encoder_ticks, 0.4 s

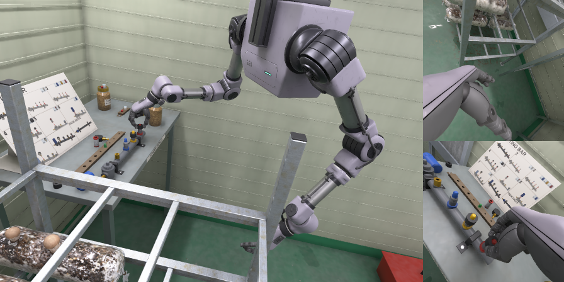R joints -18 30 113 14 -59 25, 402 -411 967, 0 0 -100, 99 -17 0, 20, tips 15 28 124, 22 63 125, 5 64 126, -12 43 56, -28 40 51. L joints -49 3 88 89 -21 0, 49 136 758, 29 -85 -44, -56 -52 64, 96, tips 15 12 123, 26 -105 124, 5 -106 125, -16 -106 122, -40 -102 103. Torso joints 788. Base. Camera 547 742 1546, -36 -80 -48, -93 34 13
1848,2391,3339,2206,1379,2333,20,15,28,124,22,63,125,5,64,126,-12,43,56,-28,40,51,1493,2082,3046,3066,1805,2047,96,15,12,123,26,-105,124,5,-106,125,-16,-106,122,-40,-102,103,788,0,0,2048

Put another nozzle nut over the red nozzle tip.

1849,2378,3322,2199,1392,2323,5,16,41,121,22,58,124,5,57,123,-12,42,56,-27,40,51,1492,2083,3046,3067,1805,2047,96,15,12,123,26,-105,124,5,-106,125,-16,-106,122,-40,-102,103,788,0,0,2048
